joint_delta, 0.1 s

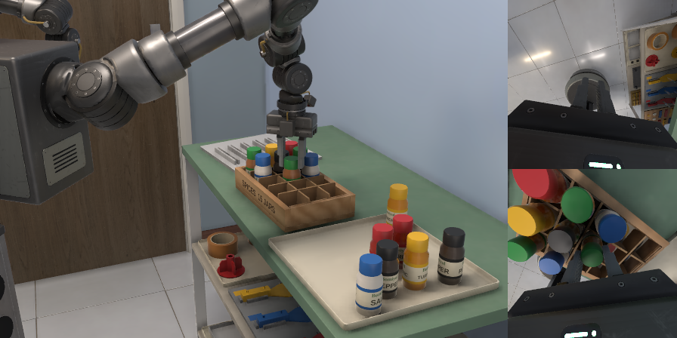R joints -40 129 14 106 -51 20 133, 453 -504 885, -1 0 -100, -2 -100 0, 36. L joints 116 21 -115 102 -70 21 0, 526 168 932, 0 0 -100, 19 -98 0, 16. Torso joints 641. Base. Camera -789 -868 1375, 87 32 -36, 34 -94 -2

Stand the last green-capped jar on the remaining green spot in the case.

R498500500499502499495514 L500500500499500500500500 B500500500
